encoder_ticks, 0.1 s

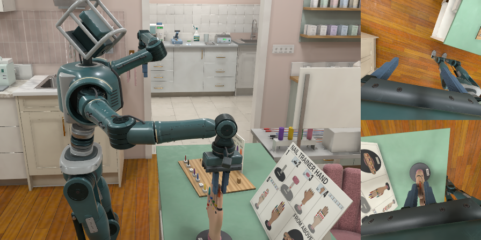R joints 83 72 -75 64 -96 98 -103, 450 -579 236, -4 0 -100, -100 -8 4, 17. L joints 113 -9 80 107 64 96 79, 294 494 377, 0 0 -100, 0 -100 0, 110. Torso joints 499. Base. Camera 174 -1506 801, 15 93 -33, 99 -16 1
2987,2864,1194,2777,960,3164,878,17,3330,1943,2958,3267,2782,3136,2945,110,499,0,0,2048

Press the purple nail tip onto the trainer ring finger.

2999,2863,1198,2776,956,3179,878,17,3330,1943,2959,3267,2782,3136,2944,110,499,0,0,2048
